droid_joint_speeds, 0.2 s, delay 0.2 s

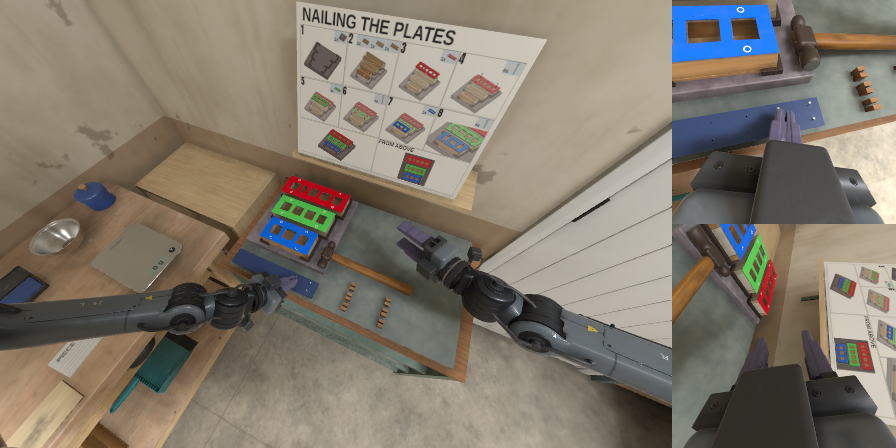R joints 90 64 -123 125 17 -17 -14, 526 -119 231, 70 66 -26, 19 18 96, 50. L joints 73 67 -117 128 -5 -33 78, 425 171 57, 57 -42 -71, -59 -80 0, 2. Torso joints 389. Base. Head 8 58. Camera 228 9 728, 53 7 -85, 14 -99 0

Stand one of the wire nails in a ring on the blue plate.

[0.00, 0.00, 0.00, 0.00, 0.00, 0.00, 0.00, 0.47, 0.41, 0.02, 0.33, 0.14, -0.80, 0.05, 0.71, 1.00, 0.000, 0.000, 0.000, 0.00, 0.00, 0.00]
